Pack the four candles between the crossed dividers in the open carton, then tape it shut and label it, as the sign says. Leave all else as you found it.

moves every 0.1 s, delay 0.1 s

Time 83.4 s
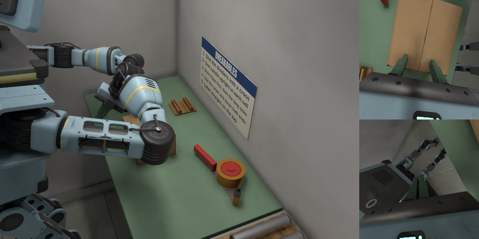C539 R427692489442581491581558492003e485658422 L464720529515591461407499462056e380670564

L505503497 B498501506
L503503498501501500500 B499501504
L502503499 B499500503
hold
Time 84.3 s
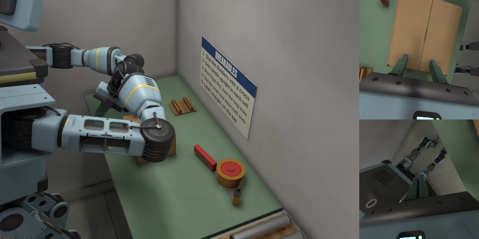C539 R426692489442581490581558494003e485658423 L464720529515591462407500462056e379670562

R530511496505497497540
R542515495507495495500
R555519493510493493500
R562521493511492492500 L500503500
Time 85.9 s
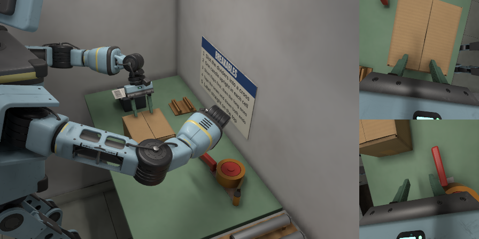C539 R520724478473592527586512549050e483663407 L464720529516591461407500462056e379669562

R532510498506497495500
R520507500504498496500
R510503502
hold
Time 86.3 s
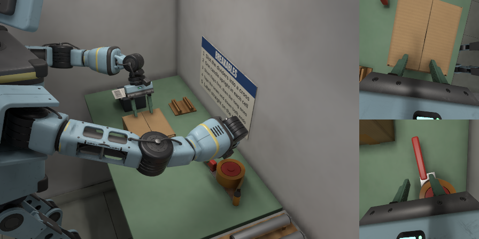C539 R534729477477591533584501554050e483665417 L464720529515591461407500462056e379669562

R500500501500500500500
hold
R500501501
R499504502
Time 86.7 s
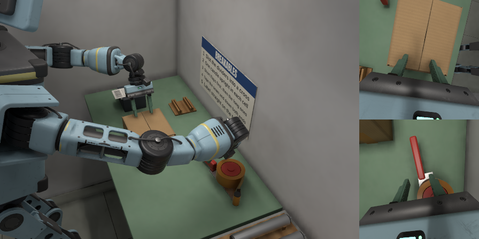C539 R535729477478591534584500555050e483665417 L464720529516591461407500462056e379669562

R498509504
R497516507
R495521510
R494524512
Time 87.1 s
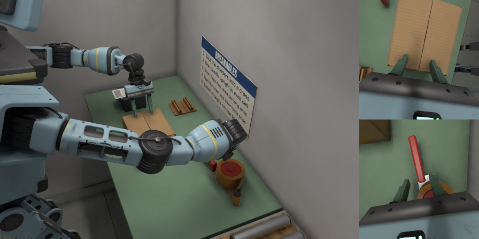C539 R534734479478591534584500555050e483666420 L464720529516591461407500462056e379669562

R494525512
R494523511
R495519509
R497512505
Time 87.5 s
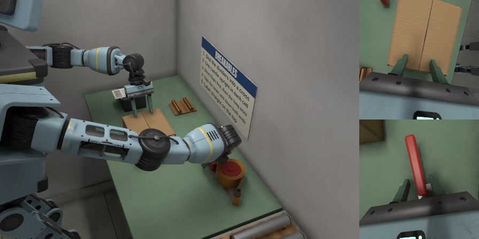C539 R531744484478591534584500555050e481671426 L464720529516591461407500462056e379670562

R498508502
hold
R500501501
hold
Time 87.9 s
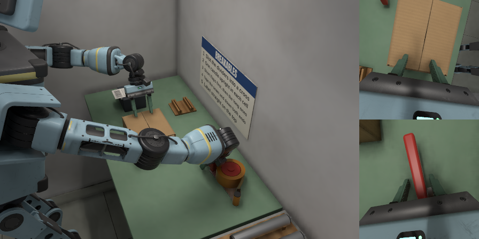C539 R530747485478591534584500555050e480673429 L464720529516591461407500462056e379669562

hold
R500500499500499500460
R500500500500499500460
R501500500500500500460
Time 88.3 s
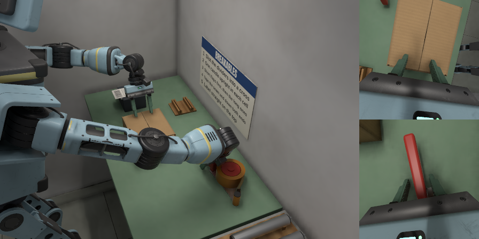C539 R530747485478591534583500555036e480672429 L464720529516591461407500462056e379669562

R500500500500500500464
R500501500
hold
R500500500
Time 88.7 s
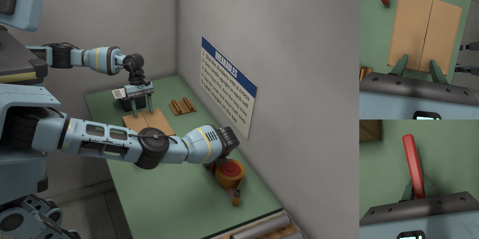C539 R531747485478591534583500555022e480672430 L464720529516591461407500462056e379669562

R500496500
R500490500
R501479500501501500500
R501471501502502499500
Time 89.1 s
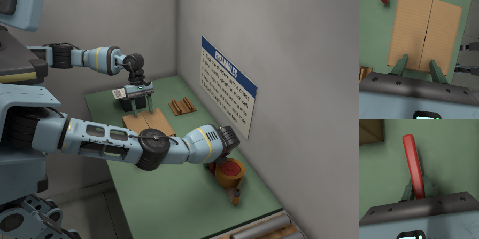C539 R530743485477591535584500555022e481671426 L464720529515591461407500462056e379670562

R500464501505505499500
R498462502509508500500
R496464501515513500500
R495467501520517500500
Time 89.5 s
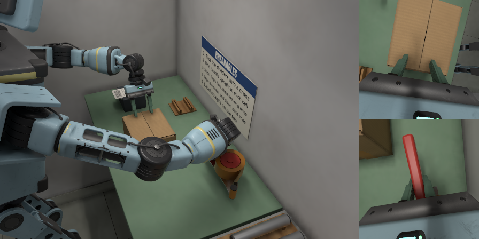C539 R529728486482585550590493544022e482668408 L464720529515591461407500462056e379669562

R495467500522520501500
R495468500523521502500
R495471498522523504500
R497474495521524506500
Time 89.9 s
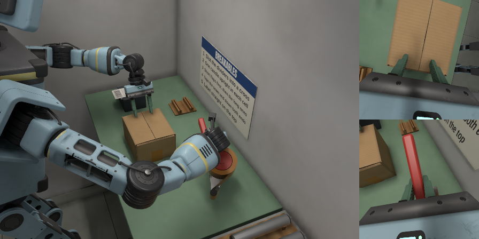C539 R527716486497566575598488515022e478668391 L464720529515591461407500462056e379669562

R498475493520524507500
R497478491519524508500
R496481489518524507500
R496484487516523505500
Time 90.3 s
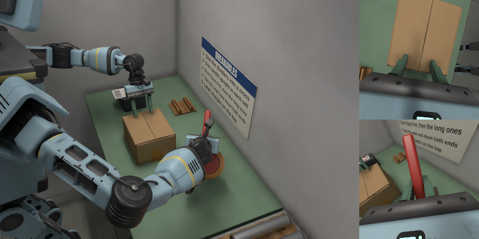C539 R525706483521542588597501477022e471664375 L464720529515591461407500462056e379669562

R494486486515523504500
R493487485515523503500
R492489483515523502500e491494487
R492490481515524501500e492501491
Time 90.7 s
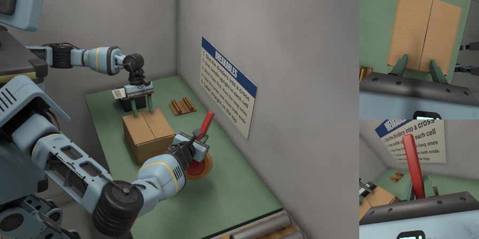C539 R522700477549524584583516447022e467658366 L464720529515591461407500462056e379669562

R489491480516523500500e494504494
R486491479517523498500e495510498
R483491478519523495500e494520501
R480491477520523492500
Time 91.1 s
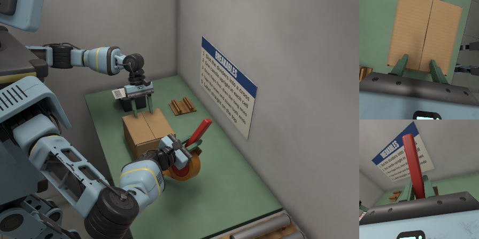C539 R517697468575504566562531427022e464660363 L464720529515591461407500462056e379670563

R476493476521523490500
R475493475521523490500
R477494477519520491500
R480495481516517492500
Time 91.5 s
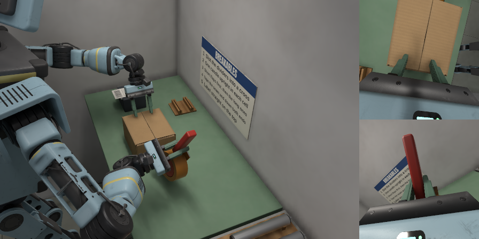C539 R507694457591478535541547422022e458676366 L464720529515591461407500462056e379670563

R485496486512513494500
R490498491508508496500
R496499496504504498500
R499499499
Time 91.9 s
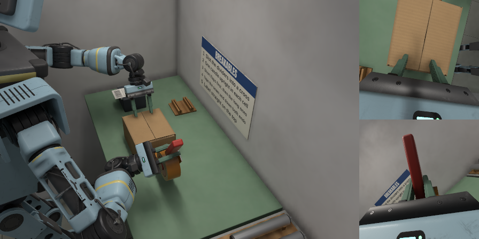C539 R501693452593467515533556424022e453688369 L464720529515591461407500462056e379670563

hold
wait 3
R501499501
hold
R501499501
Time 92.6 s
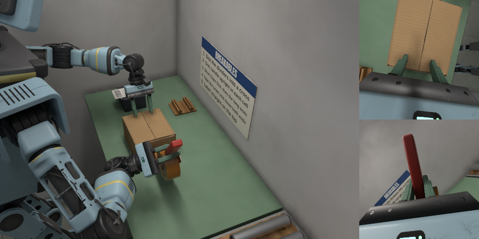C539 R501693452593467515532556423022e453688370 L464720529515591461407500462056e379670563

hold
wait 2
R500500501
R500500504
R500500505501500499500
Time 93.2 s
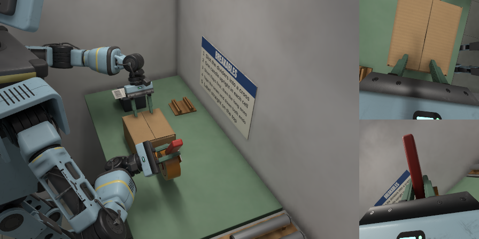C539 R501693452593467515532556424022e452689370 L464720529515591461407500462056e379670563

R500500505
R499500506500500500500
R499500506
R499500506
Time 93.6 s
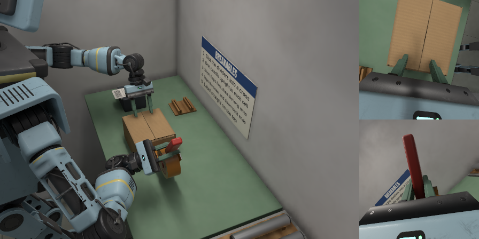C539 R501693455593466515533556424022e452691372 L464720529515591461407500462056e379670563

R500500505
R500499505
R499499505
R498499505
